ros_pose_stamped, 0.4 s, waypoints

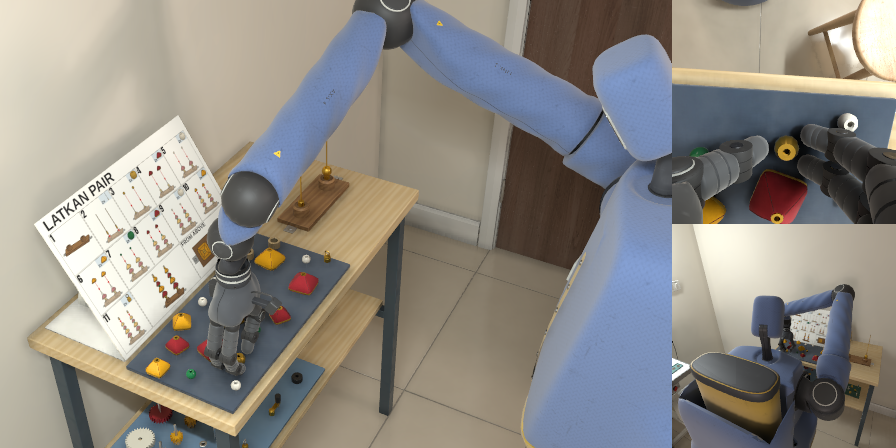R 667 235 793, 0 0 -100, 0 100 0, 27, tips 0 -26 177, 15 24 178, -15 24 178. Base. Camera -3 1176 1945, 36 -71 -60, -89 -46 1
pose: {position: {x: 0.6672, y: 0.2345, z: 0.7932}, orientation: {x: 0.000, y: 1.000, z: 0.002, w: 0.001}}
gripper: {position: 0.0274}
thumb: {thumb_x: 0.0000, thumb_y: -0.0257, thumb_z: 0.1766}
index: {index_x: 0.0152, index_y: 0.0243, index_z: 0.1781}
middle: {middle_x: -0.0152, middle_y: 0.0240, middle_z: 0.1783}
base: {forward: 0.0000, left: 0.0000, turn_left: 0.000}

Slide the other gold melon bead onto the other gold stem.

pose: {position: {x: 0.6667, y: 0.2344, z: 0.7922}, orientation: {x: 0.000, y: 1.000, z: 0.002, w: 0.002}}
gripper: {position: 0.0180}
thumb: {thumb_x: 0.0000, thumb_y: -0.0207, thumb_z: 0.1766}
index: {index_x: 0.0152, index_y: 0.0193, index_z: 0.1781}
middle: {middle_x: -0.0152, middle_y: 0.0190, middle_z: 0.1783}
base: {forward: 0.0001, left: 0.0000, turn_left: 0.000}
